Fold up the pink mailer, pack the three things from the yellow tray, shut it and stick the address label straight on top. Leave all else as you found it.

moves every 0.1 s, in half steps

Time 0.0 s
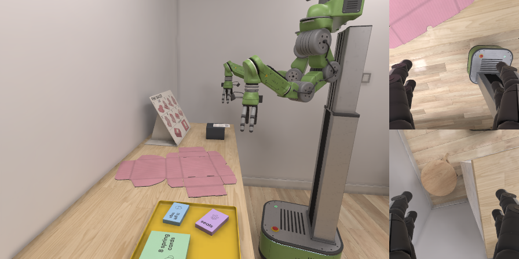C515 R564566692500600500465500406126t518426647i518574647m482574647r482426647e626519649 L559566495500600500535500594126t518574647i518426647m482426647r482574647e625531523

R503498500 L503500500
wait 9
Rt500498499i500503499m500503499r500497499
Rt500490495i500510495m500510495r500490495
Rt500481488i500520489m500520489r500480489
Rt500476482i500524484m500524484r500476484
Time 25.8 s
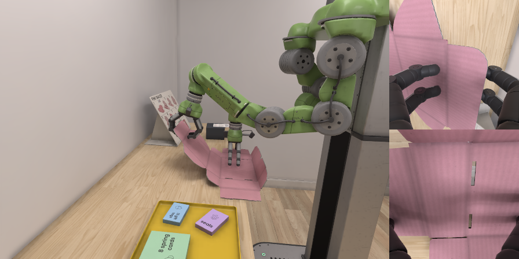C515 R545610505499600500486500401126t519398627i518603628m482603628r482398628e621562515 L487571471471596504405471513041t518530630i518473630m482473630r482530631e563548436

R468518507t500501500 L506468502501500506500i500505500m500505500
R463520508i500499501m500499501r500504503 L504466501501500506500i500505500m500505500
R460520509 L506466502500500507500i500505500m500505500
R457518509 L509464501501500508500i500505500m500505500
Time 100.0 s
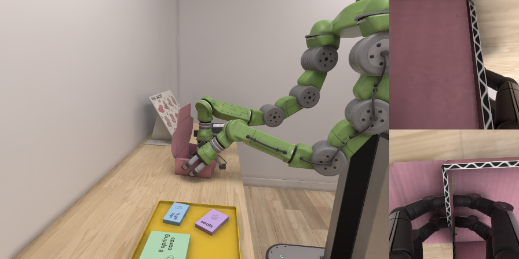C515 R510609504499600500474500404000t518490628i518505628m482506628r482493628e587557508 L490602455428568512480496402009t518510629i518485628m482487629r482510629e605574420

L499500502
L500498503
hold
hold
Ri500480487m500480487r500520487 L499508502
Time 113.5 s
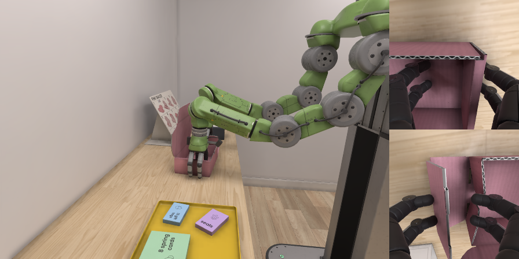C515 R511595515494600495477494403051t519465631i518531631m482532631r482466631e588554513 L502604461498600502473502404073t519545647i518456647m482454646r482545646e573555432

R491478472479500505500r500504499
R491484474481500503500t499506500r500504499 L506538499489496505500
R491486474479498505500t499506499
R491486474479498505500r500501500
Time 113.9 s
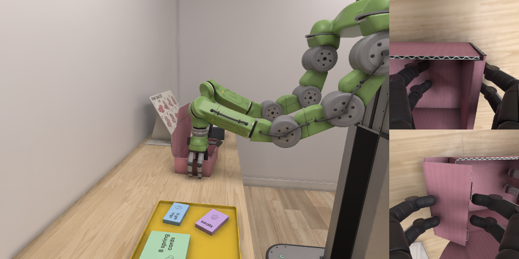C515 R509590509490598481478480405046t518469630i518531631m482532631r482470630e587554515 L502604461498600502474501404074t519545647i518455646m482454646r482545646e573555432

R490486476479500505500t500504500r500499500 Li500484501
R490484476479500505500
R491484474481498506500t500501501
R491486474481498506500t500500501
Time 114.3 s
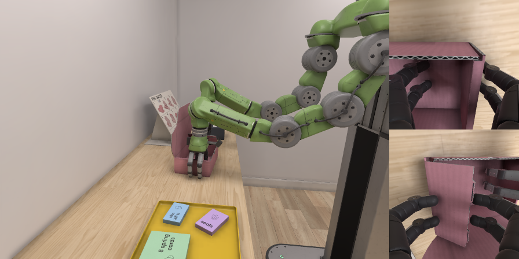C515 R508585502486594468480466408044t518471630i518531631m482532631r482469630e587554515 L502604461498600502474501404075t519545647i518454646m482454646r482545646e573555432

R490488476479500505500t500499501 Li500485502
R490492476479500505500
R490496476481500506500t501499501 Li500486502
R491504474482500505500t501499500
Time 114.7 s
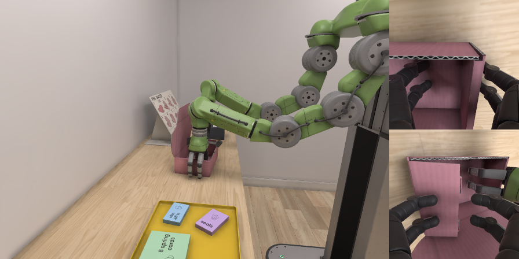C515 R506583496483588455482452414046t518470631i518531631m482532631r482469630e588556516 L502604461498600502474501404074t519545647i518455646m482454646r482545646e573555432

R492510477484498501500t501499500
R497514498t500499500
R502514521500500500500
R506518533t500498501
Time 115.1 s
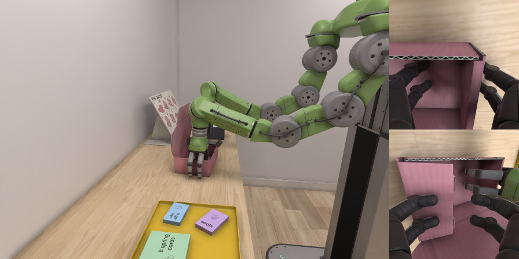C515 R507584496483586452482449416045t519471630i518531631m482532631r482469630e588557517 L502604461498600502474501404075t519545647i518454646m482454646r482545646e573555432

R505520535501500498500
R506522533t500496502
R505520531501500498500
R505502531503500500500t499497502
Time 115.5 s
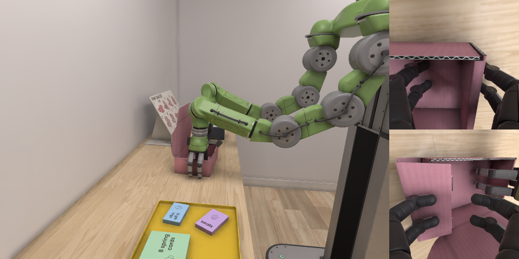C515 R508587503484587453482451415047t519468631i518531631m482532631r482469630e589557519 L502604461498600502474501404074t519545647i518455646m482454646r482545646e574555432

R505480535504502501500 L506538499
R508474547507502500500
R511476561507500500500
R513482572506500499500
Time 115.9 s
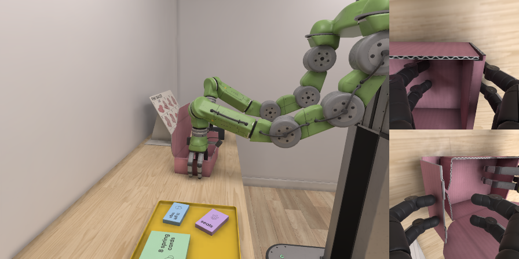C515 R511581515483589458482455413049t518467632i518531631m482532631r482469630e590555522 L502604461498600502474502404074t519545647i518454646m482454646r482545646e573555432

R516488579505500496500t500501499
R515496576505500496500
R512500567507500497500t501501499
R510502556508500499500
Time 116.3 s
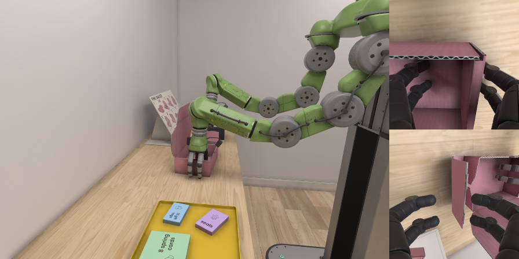C515 R515579530484591461481459411048t518468631i518531631m482532631r482469630e590551528 L502604461498600502474502404074t519545647i518455646m482454646r482545646e573555432

R506504543507500497500
R502504526
hold
Li500486502
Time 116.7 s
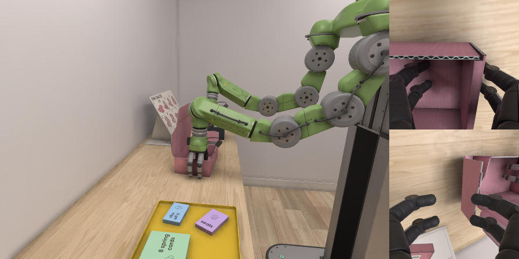C515 R516579535485592463480461410048t519468631i518531631m482532631r482469630e590550530 L502604461498600502474502404074t519545647i518455646m482454646r482545646e573555432

hold
hold
hold
R502510521
R507522539
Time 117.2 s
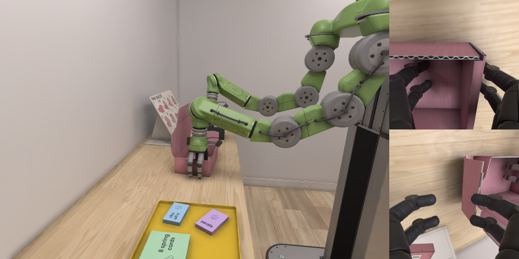C515 R516580536485592464480461410048t519468631i518531631m482532631r482469630e591550530 L502604461498600502474502404074t519545647i518455646m482454646r482545646e573555432

R503544534
R502562518
R499566504 Li500486503
R495558494500500497500
